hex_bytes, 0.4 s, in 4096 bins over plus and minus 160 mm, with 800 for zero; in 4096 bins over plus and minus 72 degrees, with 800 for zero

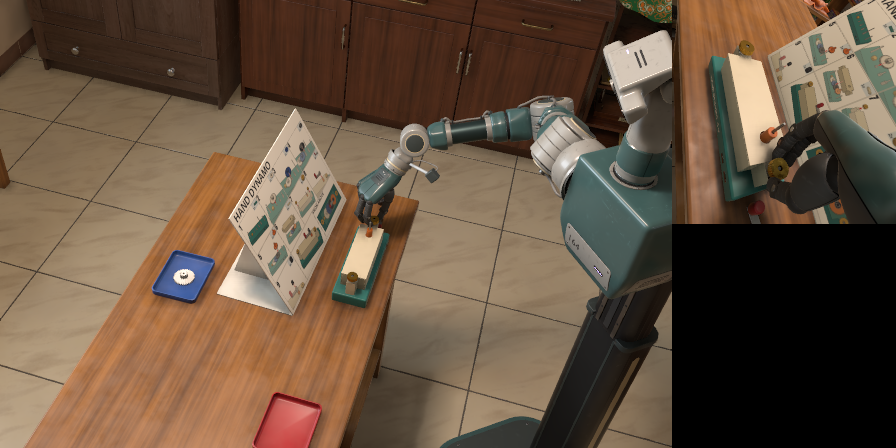R 174 1392 1439, -1 100 0, -84 -1 -55, 19, tips 16 30 124, 24 64 125, 6 64 125, -10 42 56, -22 41 51. Base. Camera 1481, 4 70 71, 100 -6 0

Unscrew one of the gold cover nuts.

8127F080280A800C46BEB7F87D98028068248038008147FE8017F37FD800800800800800800
